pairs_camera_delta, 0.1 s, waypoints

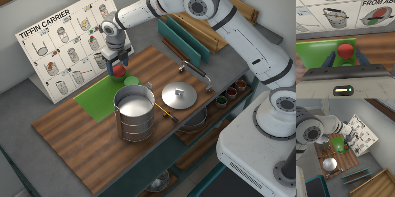R -120 -124 1420, 0 62 78, 72 -54 43, 67. Base. Camera 1105, 0 -62 -79

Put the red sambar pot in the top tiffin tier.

position x=+0 y=+17 z=+22 rotation rx=+0.0 ry=-0.1 rz=+0.1 | base forward=+0 left=+0 turn_left=+0.0
